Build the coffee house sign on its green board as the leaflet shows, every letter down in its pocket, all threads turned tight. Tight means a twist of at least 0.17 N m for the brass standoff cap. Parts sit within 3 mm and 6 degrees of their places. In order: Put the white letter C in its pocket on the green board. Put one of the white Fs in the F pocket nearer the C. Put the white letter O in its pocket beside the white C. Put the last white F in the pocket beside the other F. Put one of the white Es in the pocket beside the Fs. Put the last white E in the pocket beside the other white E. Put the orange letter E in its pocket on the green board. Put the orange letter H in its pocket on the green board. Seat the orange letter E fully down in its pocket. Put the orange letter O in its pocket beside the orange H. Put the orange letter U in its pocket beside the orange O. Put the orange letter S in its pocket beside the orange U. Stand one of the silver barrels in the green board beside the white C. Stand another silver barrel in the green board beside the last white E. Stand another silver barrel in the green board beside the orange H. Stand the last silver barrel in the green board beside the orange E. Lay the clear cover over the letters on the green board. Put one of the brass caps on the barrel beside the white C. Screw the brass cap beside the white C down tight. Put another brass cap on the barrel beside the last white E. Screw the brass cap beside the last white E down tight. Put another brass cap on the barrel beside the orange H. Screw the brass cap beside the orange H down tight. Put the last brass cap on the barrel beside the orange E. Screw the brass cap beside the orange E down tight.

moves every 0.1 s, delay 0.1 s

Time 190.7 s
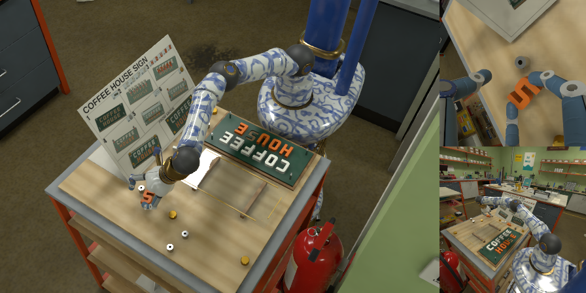C551 R446784436444582512580558481054t500460646i528516647m471516647e506731505

R535487527500503499500
R543496533500505499500e493476535
R546500535500505498500e495479533
R547500536500505498500e499480530
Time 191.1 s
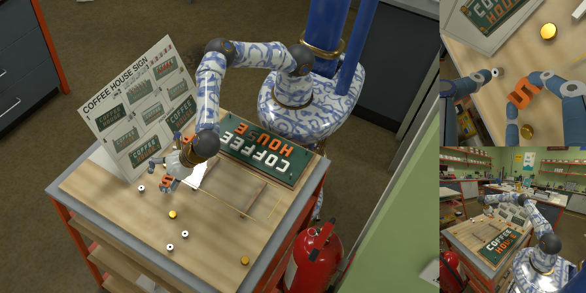C551 R461780448444582514578558477054t500460646i528516647m471516647e504720518

R546500535500505498500e502481526
R546500535500505498500e503482523
R546500535500505498500e504483521
R547500535501505498500
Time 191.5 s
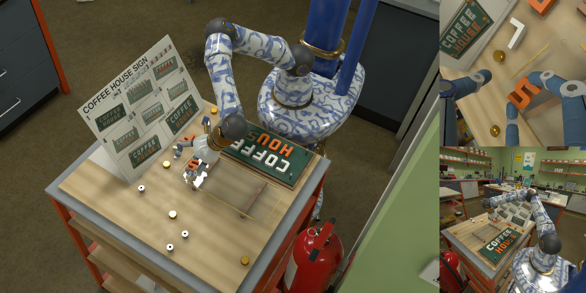C551 R481780463446582516577557471054t500460646i528516647m471516647e504711530

R546500535501505498500
R546500535501506498500
R546500535501506498500e508487513
R546500535501505499500e508488511
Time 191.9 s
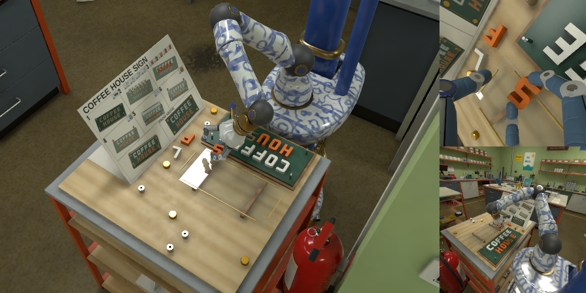C551 R501780478447583519575556466054t500460646i528516647m471516647e507703538

R546500535500505499500e509487509
R545500534500505499500e510487507
R541502532501505498500e509490503
R535506527501504498500e508493499
